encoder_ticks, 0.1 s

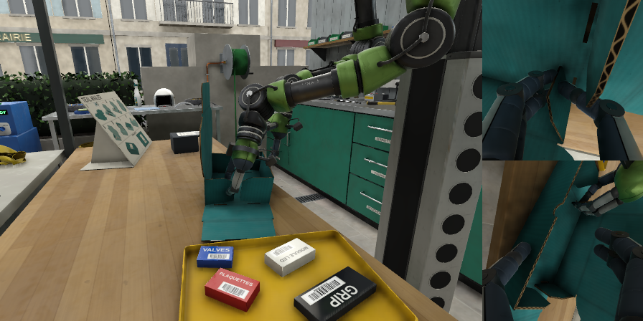R joints -18 -22 101 7 -67 -32, 386 -51 96, 55 59 -59, 40 43 81, 80, tips 0 -50 146, 12 47 147, -12 47 147. L joints -23 1 75 -35 -75 -50, 491 103 34, 33 -19 -92, 2 98 -20, 0, tips 0 2 141, 12 -14 149, -12 -9 145. Torso joints 808. Base. Camera 491 754 316, -5 -96 -29, -100 5 -2
1846,1798,3194,2131,1288,1689,80,0,-50,146,12,47,147,-12,47,147,1783,2059,2896,1654,1195,1483,0,0,2,141,12,-14,149,-12,-9,145,808,0,0,2048

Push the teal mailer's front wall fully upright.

1852,1810,3190,2131,1279,1684,80,0,-49,146,12,48,147,-12,48,147,1783,2069,2869,1651,1202,1484,0,0,-15,133,12,11,137,-12,7,138,807,0,0,2048
